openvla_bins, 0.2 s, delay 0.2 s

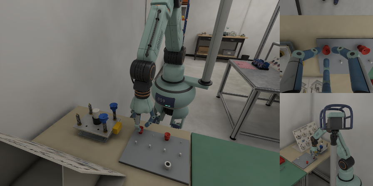R 5 142 598, -3 88 47, 66 37 -65, 34, tips 0 -25 147, 22 13 147, -22 13 146. Base. Camera 469, 2 -88 -48

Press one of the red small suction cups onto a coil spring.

128 132 131 128 128 128 36 128 133 126 121 124 124 134 125 125 128 128 128
